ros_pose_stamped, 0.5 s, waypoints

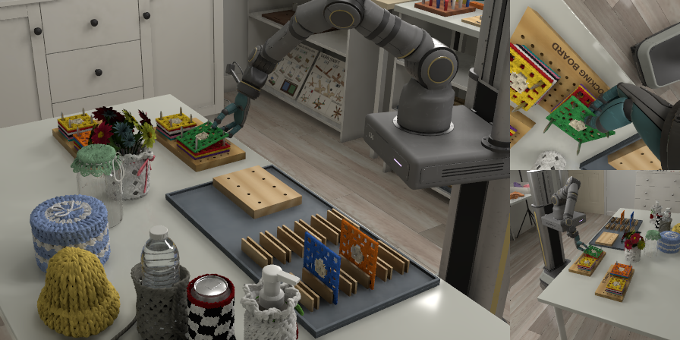R 544 -206 66, 90 29 -34, -34 -4 -94, 2, tips 13 31 104, 18 45 105, 3 47 105. Base. Camera 910 1499 828, -24 -86 -45, -97 26 1
pose: {position: {x: 0.5442, y: -0.2059, z: 0.0660}, orientation: {x: -0.644, y: 0.505, z: -0.322, w: 0.476}}
gripper: {position: 0.0025}
thumb: {thumb_x: 0.0129, thumb_y: 0.0314, thumb_z: 0.1041}
index: {index_x: 0.0184, index_y: 0.0454, index_z: 0.1053}
middle: {middle_x: 0.0034, middle_y: 0.0474, middle_z: 0.1046}
base: {forward: 0.0000, left: 0.0000, turn_left: 0.000}

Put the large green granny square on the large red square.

pose: {position: {x: 0.5457, y: -0.2056, z: 0.0682}, orientation: {x: -0.661, y: 0.521, z: -0.301, w: 0.448}}
gripper: {position: 0.0059}
thumb: {thumb_x: 0.0127, thumb_y: 0.0292, thumb_z: 0.1044}
index: {index_x: 0.0183, index_y: 0.0466, index_z: 0.1056}
middle: {middle_x: 0.0034, middle_y: 0.0489, middle_z: 0.1046}
base: {forward: 0.0001, left: -0.0002, turn_left: 0.000}
